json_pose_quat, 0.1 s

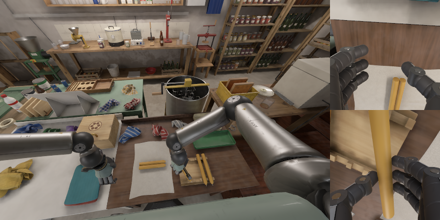R 341 -129 79, 8 -17 -98, -43 88 -18, 18, tips 0 -18 145, 23 18 147, 0 18 147, -23 18 146. L 332 265 134, 0 0 -100, 100 -1 0, 49, tips 0 34 145, 23 -33 147, 0 -33 147, -23 -33 147. Base. Camera 135 -7 815, 68 -8 -73, -11 -99 0
{"right": {"position": [0.341, -0.129, 0.079], "rotation": [0.019, -0.225, 0.970, -0.090], "gripper": 0.018, "thumb": [0.000, -0.018, 0.145], "index": [0.023, 0.018, 0.147], "middle": [0.000, 0.018, 0.147], "ring": [-0.023, 0.018, 0.146]}, "left": {"position": [0.332, 0.265, 0.134], "rotation": [0.001, -0.710, -0.705, -0.001], "gripper": 0.049, "thumb": [0.000, 0.034, 0.145], "index": [0.023, -0.033, 0.147], "middle": [0.000, -0.033, 0.147], "ring": [-0.023, -0.033, 0.147]}, "base": [0.000, 0.000, 0.000]}

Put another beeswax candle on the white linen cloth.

{"right": {"position": [0.343, -0.105, 0.080], "rotation": [0.038, -0.291, 0.950, -0.102], "gripper": 0.004, "thumb": [0.000, -0.008, 0.141], "index": [0.023, 0.012, 0.145], "middle": [0.000, 0.012, 0.145], "ring": [-0.023, 0.012, 0.144]}, "left": {"position": [0.332, 0.264, 0.133], "gripper": 0.050, "thumb": [0.000, 0.035, 0.145]}}
